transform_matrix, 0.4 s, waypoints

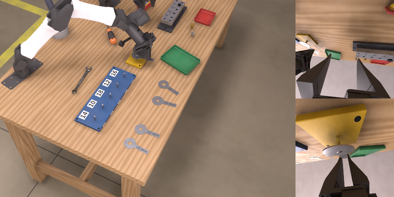R 482 95 46, 70 16 -70, -24 97 -2, 17. L 322 315 119, 58 -12 -81, 11 99 -6, 75. Camera 1084 -881 1238, -31 52 -80, 82 57 5
right matrix: -0.675 -0.235 0.700 0.482 -0.177 0.972 0.156 0.095 -0.717 -0.018 -0.697 0.046; gripper: 0.017
left matrix: -0.806 0.114 0.581 0.322 0.057 0.992 -0.116 0.315 -0.590 -0.061 -0.805 0.119; gripper: 0.075

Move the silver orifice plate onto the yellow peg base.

right matrix: -0.680 -0.236 0.694 0.481 -0.183 0.971 0.151 0.095 -0.710 -0.024 -0.704 0.038; gripper: 0.007
